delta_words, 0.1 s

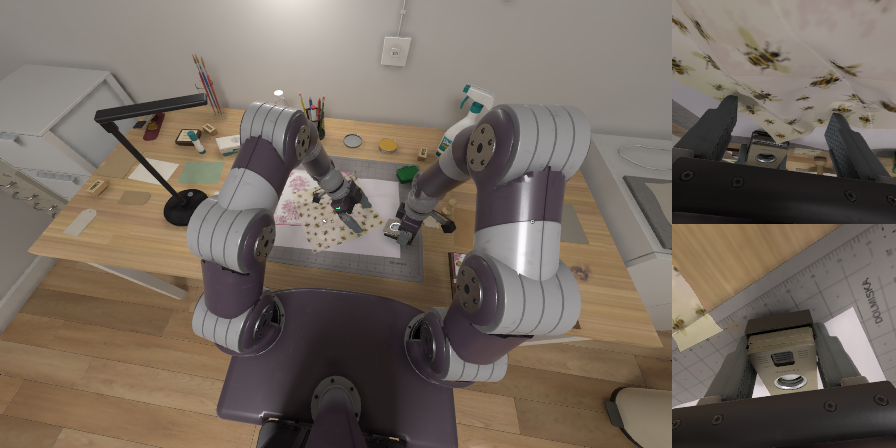R 213 653 343, 1 100 -1, -48 0 -88, 56. L 84 662 406, 57 80 -21, 35 0 94, 88. Base. Camera 684, 0 87 50, 100 0 0

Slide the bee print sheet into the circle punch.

R right 0 tipaway 0 close 10 L down 5 tipaway 0 open 1 B500500500
